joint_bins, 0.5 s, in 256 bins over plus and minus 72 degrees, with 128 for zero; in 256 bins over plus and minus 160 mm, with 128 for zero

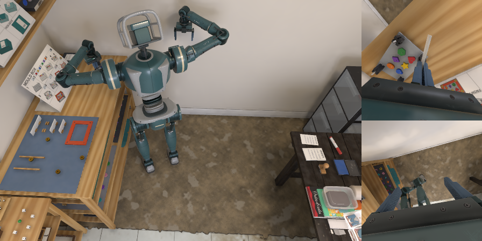R joints 147 80 -125 121 -71 103 -117, 331 -357 287, 1 1 -100, -39 -92 -1, 110. L joints 57 63 -54 112 -101 100 -118, 415 309 135, 1 0 -100, -32 95 0, 3. Torso joints 390. Base. Camera -1120 189 1402, 55 -20 -81, -34 -94 0

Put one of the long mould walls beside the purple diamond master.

128 128 128 128 128 128 128 255 141 89 115 99 115 130 92 0 128 128 128 128
